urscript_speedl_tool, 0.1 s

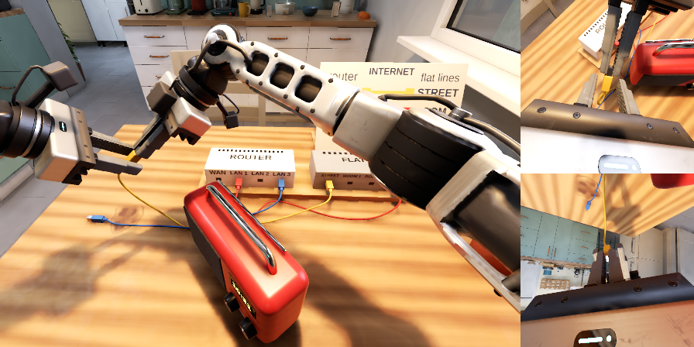R -198 235 341, -72 66 -21, 48 26 -84, 7. L -223 251 330, 50 70 51, 48 27 -83, 34. Base. Camera 1223, 0 65 76, 100 0 0

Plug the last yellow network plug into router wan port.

speedl(in_tool([0.000, 0.000, 0.000, 0.01, 0.00, 0.85]), a=5) # right
rq_move(255) # right
speedl(in_tool([-0.002, 0.002, 0.004, 0.01, -0.11, -0.01]), a=5) # left
rq_move(177) # left
set_base([0.000, 0.000, 0.00])
